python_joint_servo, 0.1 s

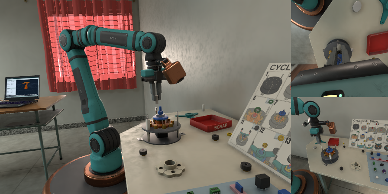R joints 25 -23 126 1 77 30, 385 -149 145, 1 1 -100, 83 56 1, 14. Camera 490 -923 282, -19 97 -17, 98 18 -6
arm.servo_j([0.438, -0.400, 2.192, 0.012, 1.345, 0.531])
arm.gripper.move(0.014)

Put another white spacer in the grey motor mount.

arm.servo_j([0.475, -0.383, 2.186, -0.004, 1.334, 0.563])
arm.gripper.move(0.000)
